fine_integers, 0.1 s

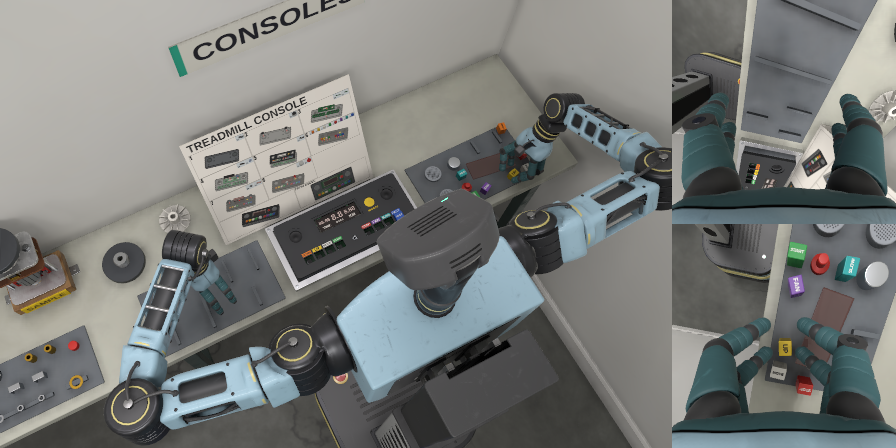R 322 -459 64, -8 36 -93, 98 20 0, 26, tips 19 -21 131, 19 21 131, -19 21 131, -19 -21 131. L 367 342 131, 0 0 -100, 96 28 0, 112, tips 19 66 131, 19 -66 131, -19 -66 131, -19 66 131. Base. Camera -118 263 1435, 34 -17 -92, -45 -89 0
32174,-45929,6361,-17817,-21923,-3439,2633,1868,-2120,13103,1857,2133,13098,-1857,2114,13059,-1857,-2143,13100,36703,34230,13060,-18789,-25146,-16,11170,1862,6611,13121,1857,-6564,13128,-1857,-6566,13129,-1857,6591,13096,0,0,0

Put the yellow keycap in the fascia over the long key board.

32405,-45674,4907,-17813,-21925,-3441,2670,1867,-2199,13092,1857,2129,13058,-1857,2152,13068,-1857,-2138,13060,36708,34225,13056,-18790,-25147,-13,11170,1858,6570,13149,1857,-6599,13171,-1857,-6601,13171,-1857,6497,13152,1,2,-2
